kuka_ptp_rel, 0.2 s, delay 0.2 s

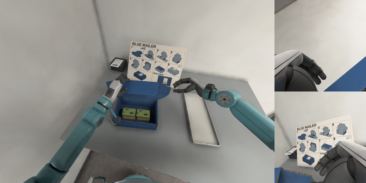R joints 22 49 -28 101 72 -29 48, 531 -206 216, 18 85 -50, 98 -20 0, 25, tips 15 27 125, 21 66 125, 4 67 125. L joints 9 15 -26 106 10 -3 6, 528 56 247, 79 -44 -44, -38 21 -90, 31, tips 17 -20 125, 21 -66 126, 4 -66 125. Torso joints 390. Base. Head 0 48. Camera 120 0 645, 67 0 -74, 0 -100 0

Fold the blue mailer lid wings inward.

R: PTP_REL {A1 0.02, A2 0.02, A3 -0.02, A4 -0.14, A5 0.28, A6 0.05, A7 -0.25}
R: GRIP(24.3)
L: PTP_REL {A1 1.08, A2 3.21, A3 1.82, A4 7.23, A5 2.68, A6 -11.23, A7 2.23}
L: GRIP(33.6)
L: SET_thumb({thumb_x -1.0, thumb_y -3.1, thumb_z -0.1})
